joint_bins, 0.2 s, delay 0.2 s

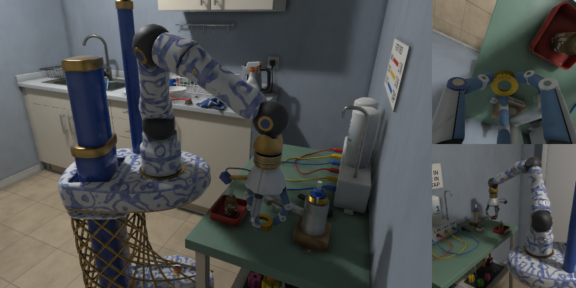R joints 85 35 49 98 -29 61 -88, 365 -356 65, 0 0 -100, 47 88 0, 41, tips 0 -27 145, 24 15 145, -25 15 146. Torso joints 481. Base. Camera 259 -934 501, -1 92 -39, 100 1 1

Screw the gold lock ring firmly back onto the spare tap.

126 131 141 111 124 147 107 47 128 128 128 128 128 128 128 128 128 128 128 128 128
